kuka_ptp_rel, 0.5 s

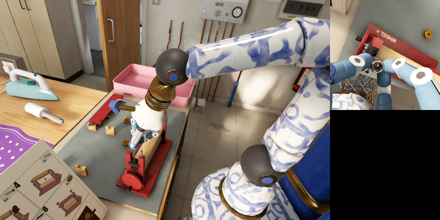R joints 10 -12 2 121 -6 53 108, 412 -66 226, 29 -13 -95, -39 -92 0, 9, tips 0 -25 146, 6 2 147, -6 2 147. Torso joints 518. Base. Camera 390 320 621, -9 -80 -60, -100 6 8

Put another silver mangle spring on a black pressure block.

PTP_REL {A1 0.47, A2 -0.77, A3 2.53, A4 5.63, A5 -4.03, A6 -7.85, A7 4.46}
GRIP(8.1)
